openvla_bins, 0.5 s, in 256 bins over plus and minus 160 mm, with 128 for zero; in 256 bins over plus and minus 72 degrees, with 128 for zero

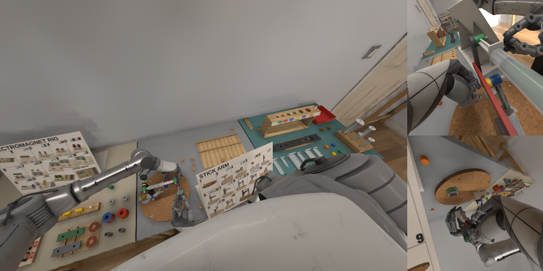R -101 281 607, -23 -83 51, -78 47 42, 7, tips 16 37 134, 26 61 136, 7 59 135, -12 46 60. L -159 251 738, 8 82 57, -96 22 -17, 11, tips 16 -37 134, 24 -64 136, 7 -64 135, -11 -65 131. Base. Head -24 52. Camera 827, 0 -61 -79

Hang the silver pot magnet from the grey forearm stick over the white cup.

114 157 187 129 152 106 0 128 127 128 128 128 128 128 128 128 128 128 128 128 128 128 128 128 128 26 128 128 128 128 128 128 128 128 128 128 128 128 128 128 128 128 128
